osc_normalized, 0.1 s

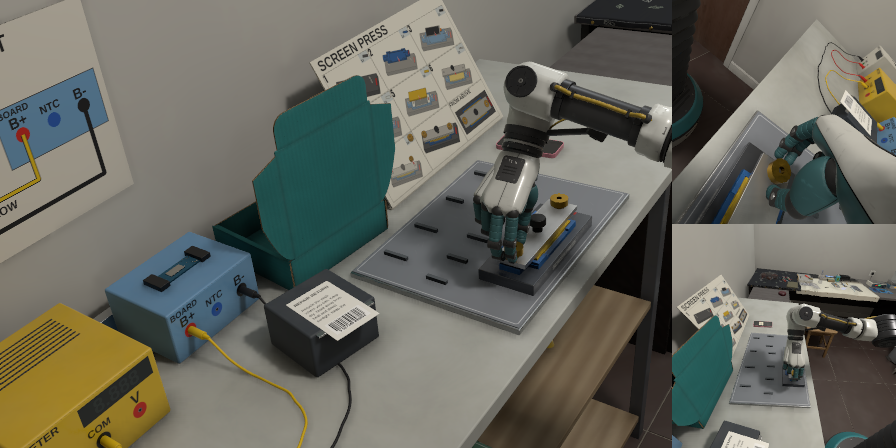R 470 -348 71, 1 0 -100, 14 99 0, 31, tips 15 24 125, 23 70 126, 7 70 126, -10 40 66, -22 39 60. Base. Camera 167 634 771, 45 -72 -53, -88 -46 -12

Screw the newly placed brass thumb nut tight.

[-0.002, -0.001, 0.001, 0.000, 0.000, 0.000, 0.35, 0.000, 0.000, 0.000, 0.000, 0.000, 0.000, 0.000, 0.000, 0.000, 0.000, 0.000, 0.000, 0.000, 0.000, 0.000, 0.000, 0.000, 0.000]
